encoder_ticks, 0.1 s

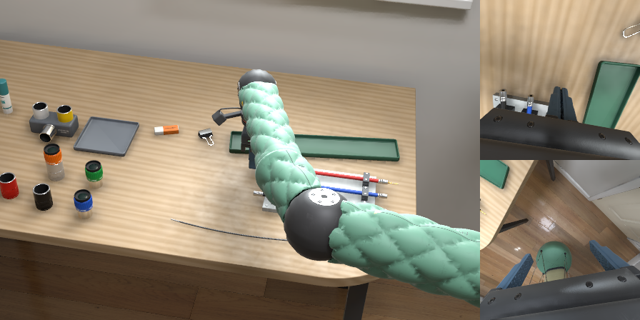R joints 96 58 -82 127 -80 98 -110, 600 -229 217, 0 0 -100, 0 -100 0, 110. L joints 90 31 -99 67 93 -82 73, 987 238 30, 0 0 -100, 62 -79 0, 2. Torso joints 564. Camera 26 1165 1140, 57 -52 -64, -66 -75 2
3136,2705,1119,3495,1137,3168,800,110,3078,2406,925,2809,3110,1115,2882,2,564

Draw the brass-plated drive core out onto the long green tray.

3136,2705,1119,3495,1137,3168,800,110,3078,2407,925,2812,3110,1114,2883,0,564
